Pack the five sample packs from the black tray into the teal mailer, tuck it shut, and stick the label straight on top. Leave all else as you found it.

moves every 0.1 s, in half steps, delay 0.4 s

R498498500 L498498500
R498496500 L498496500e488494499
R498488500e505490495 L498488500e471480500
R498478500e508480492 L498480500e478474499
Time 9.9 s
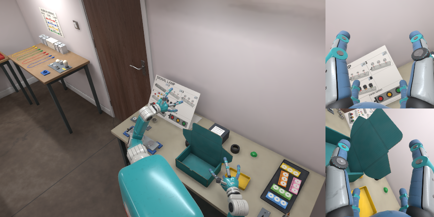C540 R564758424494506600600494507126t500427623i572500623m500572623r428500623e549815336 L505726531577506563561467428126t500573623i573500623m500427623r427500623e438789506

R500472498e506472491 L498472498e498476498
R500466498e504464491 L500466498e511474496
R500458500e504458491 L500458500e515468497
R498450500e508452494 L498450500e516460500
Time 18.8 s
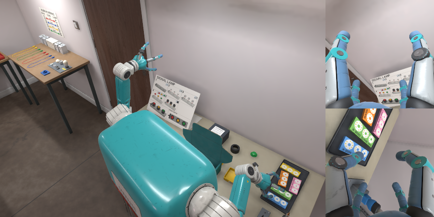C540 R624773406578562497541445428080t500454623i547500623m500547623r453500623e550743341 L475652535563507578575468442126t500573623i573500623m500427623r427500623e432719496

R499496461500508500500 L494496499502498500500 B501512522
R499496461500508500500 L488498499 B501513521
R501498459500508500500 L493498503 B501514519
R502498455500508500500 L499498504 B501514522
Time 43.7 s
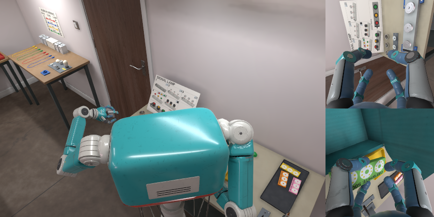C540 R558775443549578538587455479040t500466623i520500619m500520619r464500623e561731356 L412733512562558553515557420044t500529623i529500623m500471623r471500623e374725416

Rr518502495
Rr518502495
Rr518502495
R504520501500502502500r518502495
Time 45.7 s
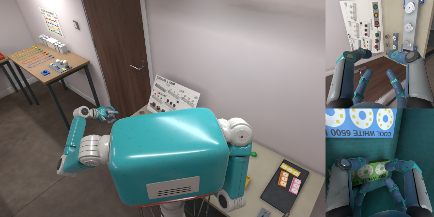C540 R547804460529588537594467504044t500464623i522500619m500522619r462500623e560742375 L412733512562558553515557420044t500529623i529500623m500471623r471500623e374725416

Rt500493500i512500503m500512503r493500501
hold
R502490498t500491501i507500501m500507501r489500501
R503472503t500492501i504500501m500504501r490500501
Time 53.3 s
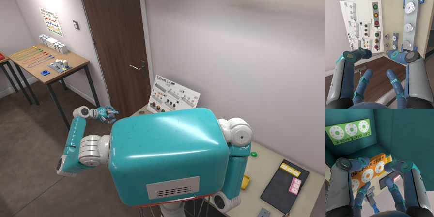C540 R548776450555581520583448483040t500466623i519500619m500520619r463500623e555741375 L412733512562558553515557419044t500529623i529500623m500471623r471500623e374726416

R488518536
hold
R500500500502500500500
R500498498
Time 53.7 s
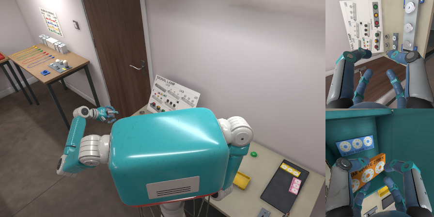C540 R531777467540586531592462487040t500466623i519500619m500520619r463500623e551746390 L412733512562558553515557419044t500529623i529500623m500471623r471500623e374725416

hold
R502502498500500502500
R506530501
R511558505499500504500
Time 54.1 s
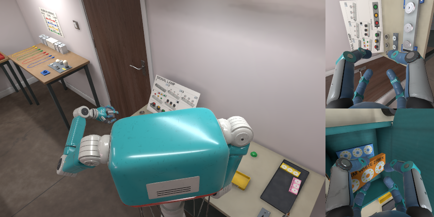C540 R530779471538586533592464488040t500466623i519500619m500520619r463500623e550746393 L412733512562558553515557419044t500529623i529500623m500471623r471500623e374725416

R513568507497500505500r517501496
R511564507r517501496e517504508
R505548503r517501496
R502536500500500502500r517501496
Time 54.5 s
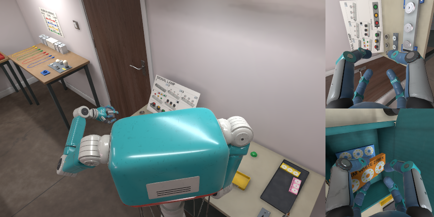C540 R531783471537587533593465488040t500466623i519500619m500520619r463500623e551746393 L412733512562558553515557419044t500529623i529500623m500471623r471500623e374725416

R500528498r517501496
R500526498t500508498r513501497
R500516500t500503499r505500499
R500506500t500499500i501500500m500501500r499500500
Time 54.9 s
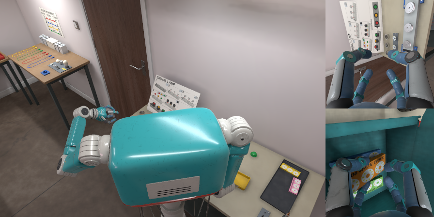C540 R533796472535588531594467489040t500466623i519500619m500520619r463500623e553747394 L412733512562558553515557419044t500529623i529500623m500471623r471500623e374725416

Rt500498500i502500500m500502500r498500500
Rt500497500i504500500m500504500r498500500
Rt500496500i504500500m500504500r498500500
hold
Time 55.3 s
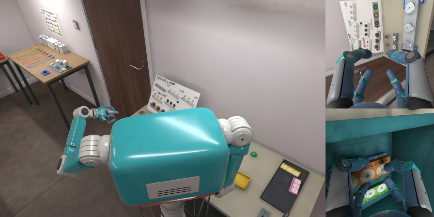C540 R533801472535588531594467489041t500466623i519500619m500520619r462500623e554747395 L412733512562558553515557419044t500529623i529500623m500471623r471500623e374725416

hold
Rt500498500i507500501m500507501r498500500
Rt500499500i513500503m500511503r499500500
Ri513500503m500512503r502500500
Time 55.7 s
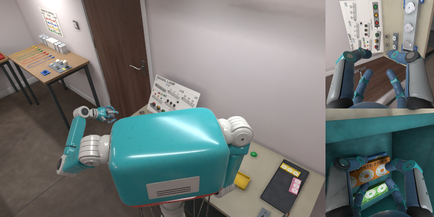C540 R533801472535588531594467489049t500462623i523500619m500524619r459500623e554747394 L412733512562558553515557419044t500529623i529500623m500471623r471500623e374725416

Ri510500503m500509503
R502494500t500498501i508500502m500508502r500500501
R503478503m500506501r499500500
R505460505500500498500t500497500i505500500m500505500r498500500
R497436497501500496500m500503500e497498497
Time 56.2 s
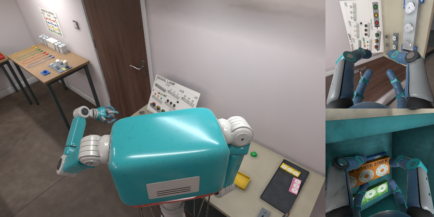C540 R533801472535588531594467489059t500461623i533500622m500533621r458500623e554747394 L412733512562558553515557419044t500529623i529500623m500471623r471500623e374725416

R489416487503500497500e492498490
R488410473503498497500r499500500e490496479
R499414459505498495500e499494467
R534444438508494494500e539490437
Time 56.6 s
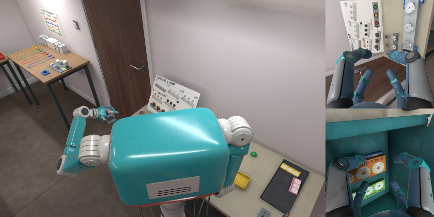C540 R533797473535588531594467489069t500458623i541500623m500541623r459500623e553747394 L412733512562558553515557419044t500529623i529500623m500471623r471500623e374725416

R572478416510490494500e585480406
R592500408510486494500e612466392
R597510413512486494500e619448398
R600516418512488492500e623430407
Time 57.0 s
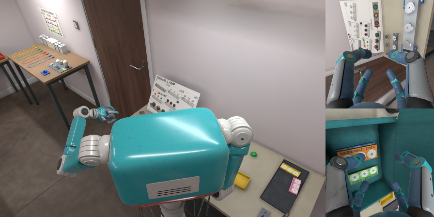C540 R532779468537586534593465489072t500457623i543500623m500542623r458500623e552746390 L412733512562558553515557419044t500529623i529500623m500471623r471500623e374726416

R600518422510488494500e619416418
R603520423510488494500e614404431
R605520425510488494500e602398445
R608516432508490494500e591396461
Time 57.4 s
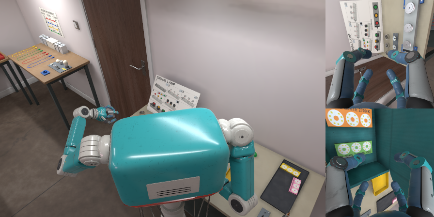C540 R550778450537582544592461494072t500457623i543500623m500542623r457500623e575739369 L412733511562558553515557420044t500529623i529500623m500471623r471500623e374726416

R612514437506492493500e577400476
R618508451501498494500e566412490
R623502462497502495500e561422503
R622492488493510496500e561436520
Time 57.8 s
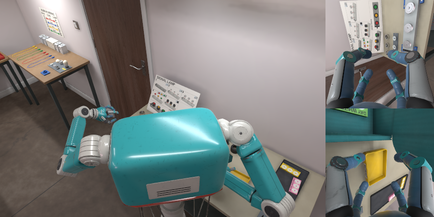C540 R572782434536576553591458499072t500457623i543500623m500542623r457500623e599718354 L412733511562558553515557419044t500529623i529500623m500471623r471500623e374726416

R623480511486518497500e564448543
R618470539480526498500e571460567
R611468556478530497500e569470583
R612478548484532498500e553474573
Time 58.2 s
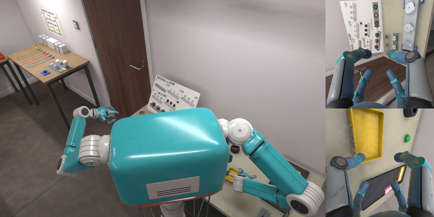C540 R598785423538574555589454501072t500457623i543500623m500542623r457500623e615699351 L412733511562558553515557419044t500529623i529500623m500471623r471500623e374726416

R619492527492532498500e534474549
R620508502500526498500e503494503
R623520482509522498500e475522466
R612530468515518497500e460540450
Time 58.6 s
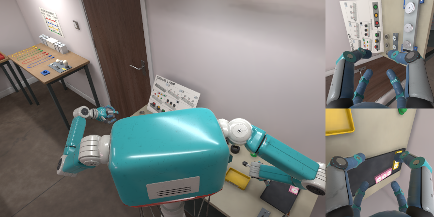C540 R624780430547579538587452492072t500457623i543500623m500542623r457500623e629689365 L412733512562558553515557420044t500529623i529500623m500471623r471500623e374726416

R599532463517514496500e453550453
R580528465515510495500e460544467
R556522471511506496500
R530512484507504497500
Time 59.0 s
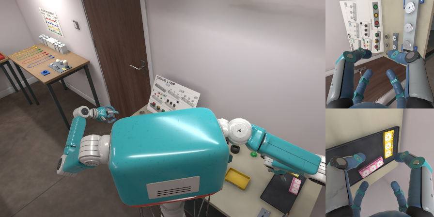C540 R647781433554580527584451478072t500457623i543500623m500542623r457500623e631688367 L412733512562558553515557419044t500529623i529500623m500471623r471500623e374725416

hold
hold
hold
hold
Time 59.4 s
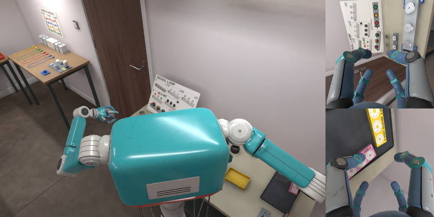C540 R668789425558575531580453464072t500457623i543500623m500542623r457500623e624696360 L412733512562558553515557420044t500529623i529500623m500471623r471500623e374726416

R514524511
R524546522502498500500
R522548521
R514536511
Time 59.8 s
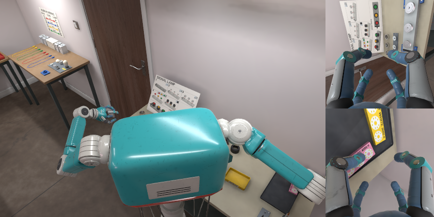C540 R669789425559574531580452462072t500457623i543500623m500542623r457500623e623697360 L412733512562558553515557420044t500529623i529500623m500471623r471500623e374726416

R507524506
R500516502
R493508503500492500500
R486500507500484500500e502494498
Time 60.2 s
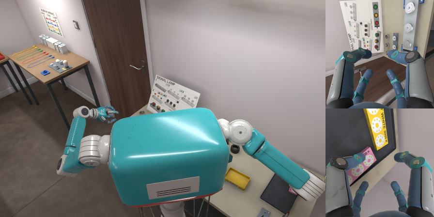C540 R672797428559574532580453463072t500457623i543500623m500542623r457500623e622704365 L412733512562558553515557419044t500529623i529500623m500471623r471500623e374726416

R482498508500476500500e505488497
R477498511500470500500
R475498511500468500500
R477496511500470500500
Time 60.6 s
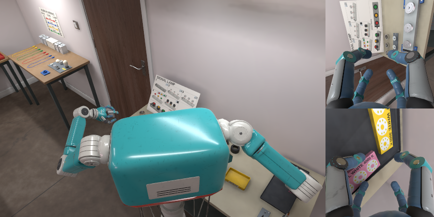C540 R673801429558574534581453465072t500457623i543500623m500542623r457500623e621708366 L412733512562558553515557419044t500529623i529500623m500471623r471500623e374726416

R486492507500482500500
R497486503
R505480497500498500500
R508478494
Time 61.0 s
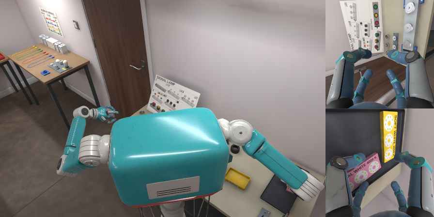C540 R668801432550574545586453482072t500457623i543500623m500542623r457500623e622706365 L412733512562558553515557420044t500529623i529500623m500471623r471500623e374725416

R505484495
hold
hold
hold
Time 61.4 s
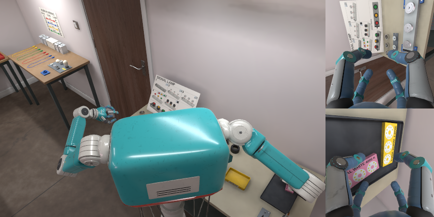C540 R666799433546574549587453489072t500457623i543500623m500542623r457500623e622703364 L412733512562558553515557419044t500529623i529500623m500471623r471500623e374725416

R499508496500496500500
R497520493500492500500
R497524493500494500500
R500522498
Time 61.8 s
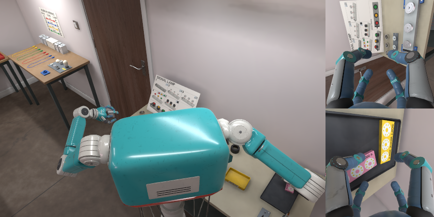C540 R667797432546574549588453490072t500457623i543500623m500542623r457500623e623702363 L412733512562558553515557419044t500529623i529500623m500471623r471500623e374725416

R500516500
R498512500t500504500i496500500m500496500r504500500
R498506498t500505500i495500500m500495500r505500500
R499504496t500508500i491500500m500491500r509500500
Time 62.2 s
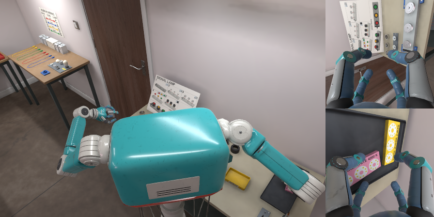C540 R667801431544574551588453493072t500457623i543500623m500542623r457500623e621705363 L412733512562558553515557420044t500529623i529500623m500471623r471500623e374725416

R499504496t500511500i488500500m500488500r512500500
R497504495t500499500i488500500m500488500r499500500
Rt500502499i498500499m500498499r504500499
Rt500506498i495500498m500495498r511500497
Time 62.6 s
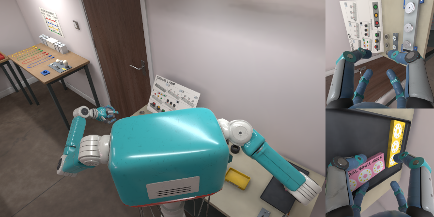C540 R666804431544574551588453493066t500461623i540500623m500540623r460500623e619708364 L412733512562558553515557420044t500529623i529500623m500471623r471500623e374725416

Rt500511498i490500496m500491496r518500496
Rt500511497i489500496m500489496r518500495
R500496498i493500497m500493497
R496474499498500500500m500497499
